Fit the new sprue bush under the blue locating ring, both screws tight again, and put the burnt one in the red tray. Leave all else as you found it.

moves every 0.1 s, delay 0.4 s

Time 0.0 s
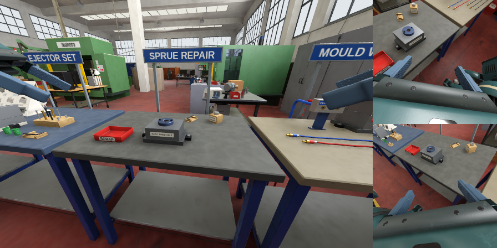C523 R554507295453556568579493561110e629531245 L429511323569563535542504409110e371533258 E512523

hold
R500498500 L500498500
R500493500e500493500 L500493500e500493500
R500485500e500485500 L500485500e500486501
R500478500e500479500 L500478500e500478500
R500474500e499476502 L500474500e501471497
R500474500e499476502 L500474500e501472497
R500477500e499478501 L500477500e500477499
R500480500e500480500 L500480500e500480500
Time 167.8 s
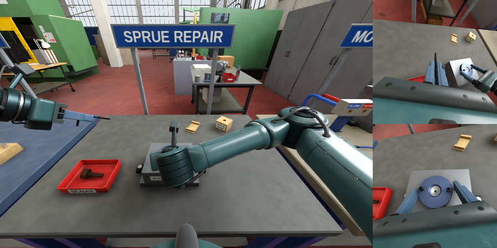C535 R485586329481564574597500525093e567543310 L426552333540563567590485459005e366541236 E500534

R502477497500498500460
R504474496500496500460
R509478496501493501460 L504500500498497499500
R513486496501488501460 L508500499494494498500
R517492497501485501463 L514501499491490497500
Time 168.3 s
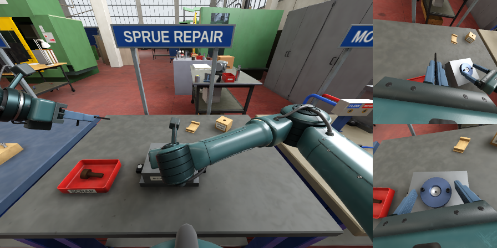C535 R486580328480564574597500526085e568541310 L426552333541563567590485459005e366541236 E500534

R518496497501483502500 L518501499488488496500
R519497497501482502500 L521502499486485494500
R519497498501482501500e549500476 L522502498485484494500
R519497498502483501500e548498473 L522502498485484494500
R520498498502483502500 L522501498485484494500
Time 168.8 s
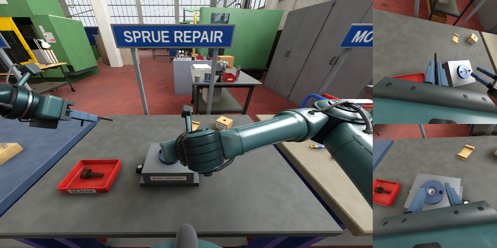C535 R492573326466563570590501543044e580538307 L430552333536568564593478471005e366540240 E500534

R521498497501483502500 L523501497485484494500e512483531
R522498496501483501500 L524502497485484494500
R522497493501482501500 L523502497485484494500
R523498491501482501500 L523502497485483494500
R523497490501482502500 L523501497486482496500
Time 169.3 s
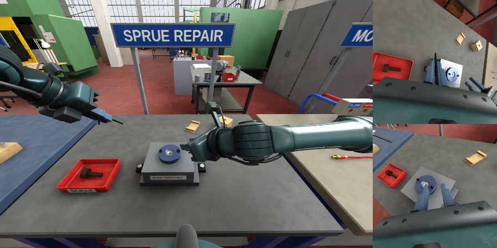C535 R503571324442559556570502571030e610538291 L443553331526582551593464509005e371532260 E500534

R522497489501483502500 L523502497486482497500
R520497490502484501500 L523502498487481499500
R517497491502486501500 L522501498488480500500
R514498492501488501500 L522500497489480501500
R512499492500489501500 L522501497489480501500
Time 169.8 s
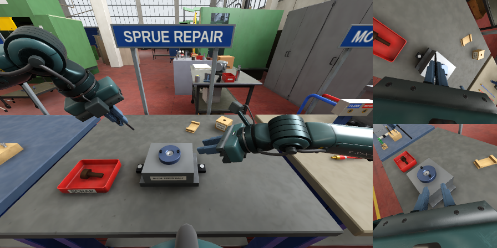C535 R515570320426556536545502589030e625538272 L455554330520591535581465546005e381525276 E500534

R509499493500491500500 L523501497489480501500
R507499495501493500500 L523501497489480501500e528486518
R504499497501496500500 L522501496489481501500
L522501497489481500500
L520503497490483500500
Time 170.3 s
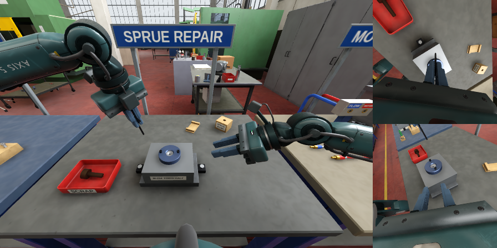C535 R522569316419554522526500597030e629540263 L466555329508598520559479578005e395518289 E500534

L517506498492486501500
L512510498494489501500
L508513499496492500500
L504514499
L502513500499498500500
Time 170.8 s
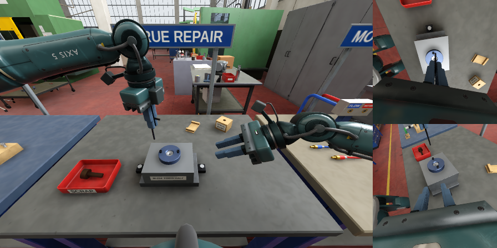C535 R523568315418554519523500597030e630541262 L476556327503600505533495594005e406514295 E500534

L501509500
hold
hold
hold
hold
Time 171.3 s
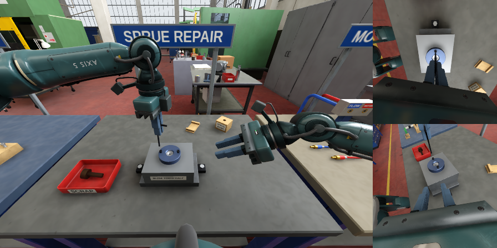C535 R523568315418554519523500597030e630541262 L480562327502600499523500597005e410516298 E500534

hold
R500501500
L500500500
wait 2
L500506499500520500500
L500511498500541500500
L499511498500550500500
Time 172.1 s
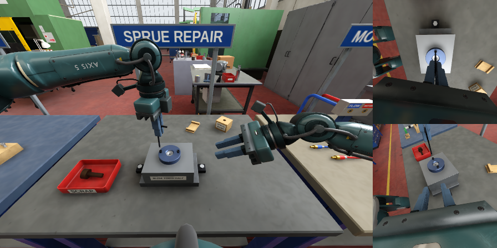C535 R523568315418554519523500597030e630541262 L480563327502600499523500597005e410516298 E500534

L498507498500547500500
L499506498500530500500
L500507499500514500500
L499505500500515500500
L499503500500527500500
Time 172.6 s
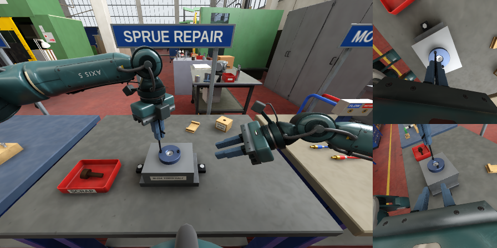C535 R523568315418554519523500597030e630541262 L479566326501600498576500565005e409521300 E500534

L498502500500540500500
L498501500500548500500
L497501500500552500500e500504501
L497501501500553500500
L498501501500554500500
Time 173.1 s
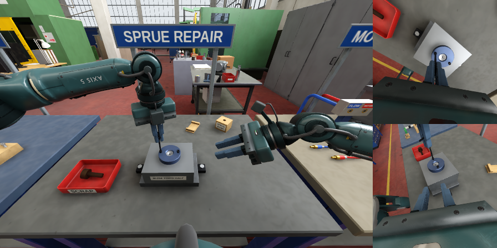C535 R523568315418554519523500597030e630541262 L479568325500600498597500525005e409524300 E500534

L498501502500554500500
L499501502500554500500
L499501503500554500500
L500501503500554500500e498495498
L500501503500554500500
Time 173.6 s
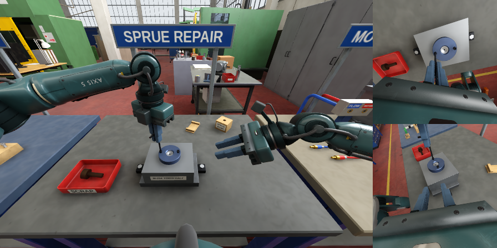C535 R523569315418554519523500597030e630541262 L477568326498600499577500436005e409527301 E500534

L501501503500553500500
L501501503499554500500e500504501
L502501503499554500500
L503501502499554500500
L503501502499553500500
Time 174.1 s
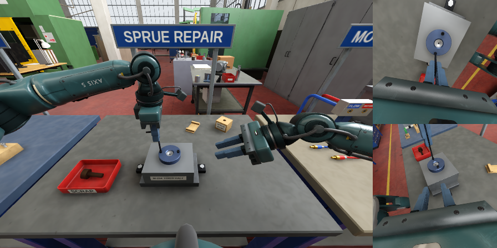C535 R523569315418554519523500597030e630541262 L476568327498600501500501400005e408527301 E500534

L503501502499554500500e500496499
L503501501500554499500
L503501500500553500500e500500500
L504501500499553500500
L504501500499554500500
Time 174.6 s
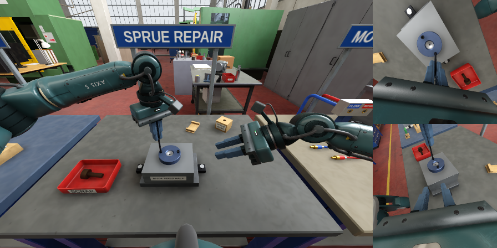C535 R523569315418554519523500597030e630541262 L477569328498600502418500443005e409529302 E500534

L503501499499554500500
L503501499500550500500
L502501499500532500500
L501501499500513500500
hold
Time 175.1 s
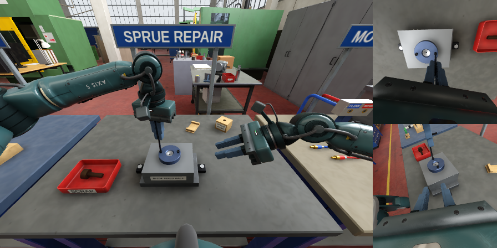C535 R523569315418554519523500597030e630541262 L479569329501600502410500543005e410530302 E500534

hold
L500497500500496500500e500495499
L500493500500490500500e501492499
L498492501500472499500e499492498
L497495501500454499500e498494498
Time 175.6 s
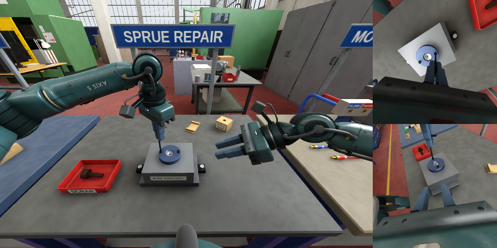C535 R523569315418554519523500597030e630541262 L479569328501600502426500568005e410531302 E500534

L496498501500445500500e498494498
L497498501500443500500e499492498
L497498500500442500500
L497498499500443499500
L497498498500443499500
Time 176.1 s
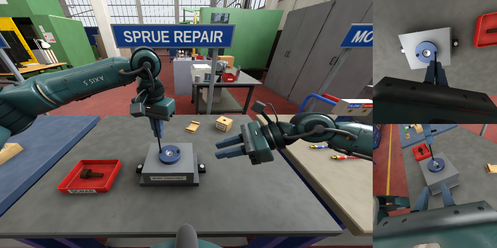C535 R523569315418554519523500597030e630541262 L478566329500600502401500516005e410528301 E500534

L497498497500442500500e498490496
L498498497500442500500
L499498497500443500500
L499499497500443500500
L500500497500443500500
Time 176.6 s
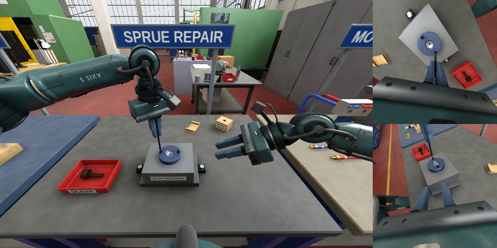C535 R523569315418554519523500597030e630541262 L477565328499600501428500431005e409525300 E500534

L501499497501442500500e499489496
L502499497501442500500
L502500497500442499500
L503501497500443499500
L503500498500443500500e501489496
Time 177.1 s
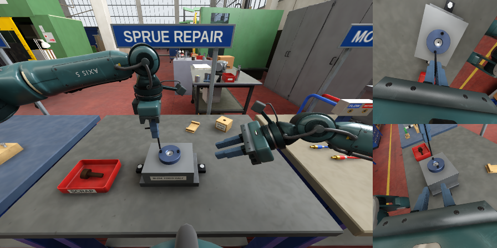C535 R523568315418554519523500597030e630541262 L476565326498600499533500405005e408519299 E500534

L504499498500443500500
L504499500500442500500
L503500501500442500500
L503500502500443500500
L503500501500443500500e503487495
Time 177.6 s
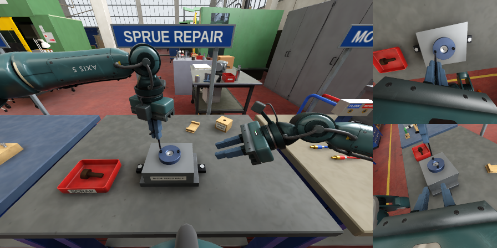C535 R523569315418554519523500597030e630541262 L478564325500600498598500480005e409514297 E500534

L503500502501442500500
L502500503500443500500
L501500503500443499500
L501500503500446499500
L500500502500464500500
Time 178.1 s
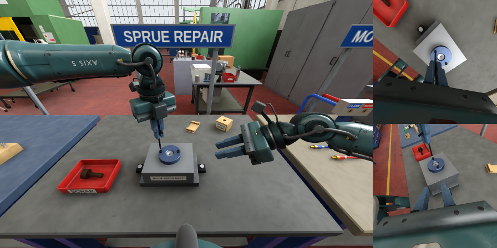C535 R523568315418554519523500597030e630541262 L479564326501600499567500574005e411508295 E500534

L500500501500484500500
L500500500
hold
hold
L500504500500503501500
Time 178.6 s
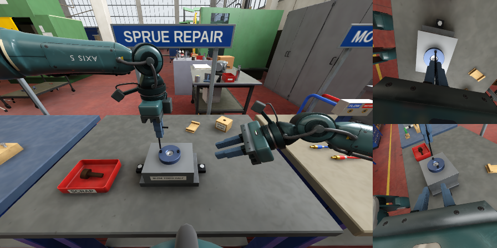C535 R523568315418554519523500597030e630541262 L480564327502600500500500600005e412505293 E500534

L500509500500504501500
L500511500500503501500
L500509500500504500500
L500505500500514500500
L500503499500527500500e498504501
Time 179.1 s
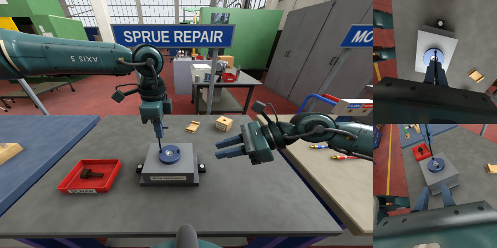C535 R523568315418554519523500597030e630541262 L480566327501600500502500600005e412505294 E500534

L499502498500540500500
L499500497500549500500
L498501498500553500500
L498501498499554500500
L497501499500554500500
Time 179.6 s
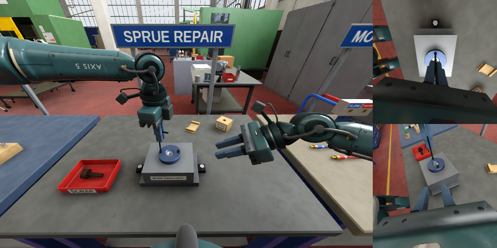C535 R523568315418554519523500597030e630541262 L480568327501600499529500596005e412507295 E500534

L497500499500554500500
L497500500500554500500e497507502
L497500501500554500500
L497500501500554500500
L497500502500554500500
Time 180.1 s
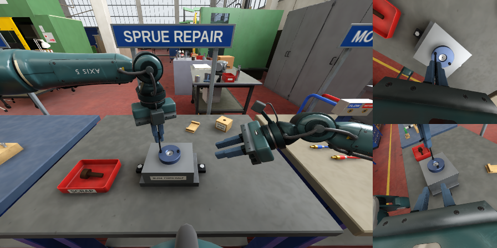C535 R523568315418554519523500597030e630541262 L478568325500600499598500522005e409514297 E500534

L498501502500554500500
L498501502500554500500
L499501503500554500500e500506502
L500500503500554500500
L500501503500554500500
